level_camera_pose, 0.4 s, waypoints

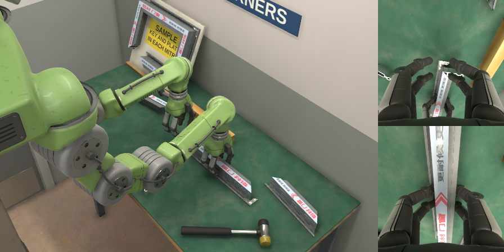R 94 1096 985, 0 100 0, 76 0 65, 14, tips 18 -14 146, 18 16 146, -18 16 146, -18 -15 146. L -35 1035 1109, 0 100 0, 67 -1 75, 32, tips 18 24 146, 18 -24 147, -18 -24 147, -18 24 146. Base. Camera 1119, 0 68 73, 100 0 0
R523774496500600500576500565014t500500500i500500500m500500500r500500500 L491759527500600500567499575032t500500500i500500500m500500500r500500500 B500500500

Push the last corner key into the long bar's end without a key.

R524765495500600500576500565000t500526486i501463479m501463479r500536479 L484760512500600500502500600032i500499499m500499500r500499500
